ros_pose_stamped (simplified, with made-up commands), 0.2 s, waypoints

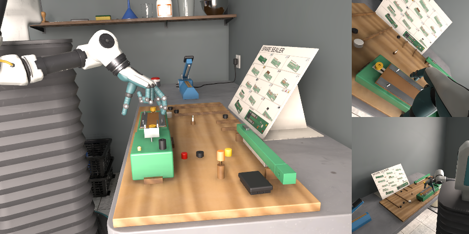R 298 -341 102, -4 -4 -100, 92 -39 -2, 96, tips 15 -12 123, 24 106 124, 6 106 126, -10 40 66, -22 39 59. Base. Camera 13 -1149 315, 42 87 -27, 89 -45 -5
pose: {position: {x: 0.2984, y: -0.3409, z: 0.1023}, orientation: {x: 0.834, y: 0.551, z: -0.026, w: 0.006}}
gripper: {position: 0.0960}
thumb: {thumb_x: 0.0154, thumb_y: -0.0122, thumb_z: 0.1230}
index: {index_x: 0.0237, index_y: 0.1059, index_z: 0.1242}
middle: {middle_x: 0.0060, middle_y: 0.1061, middle_z: 0.1258}
ring: {ring_x: -0.0100, ring_y: 0.0403, ring_z: 0.0660}
little: {little_x: -0.0216, little_y: 0.0393, little_z: 0.0594}
base: {forward: 0.0000, left: 0.0000, turn_left: 0.000}

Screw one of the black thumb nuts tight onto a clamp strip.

pose: {position: {x: 0.3072, y: -0.3412, z: 0.1133}, orientation: {x: 0.834, y: 0.551, z: -0.026, w: 0.006}}
gripper: {position: 0.0788}
thumb: {thumb_x: 0.0154, thumb_y: 0.0038, thumb_z: 0.1240}
index: {index_x: 0.0237, index_y: 0.0939, index_z: 0.1252}
middle: {middle_x: 0.0060, middle_y: 0.0941, middle_z: 0.1248}
ring: {ring_x: -0.0101, ring_y: 0.0402, ring_z: 0.0655}
little: {little_x: -0.0208, little_y: 0.0392, little_z: 0.0587}
base: {forward: 0.0000, left: 0.0000, turn_left: -0.001}
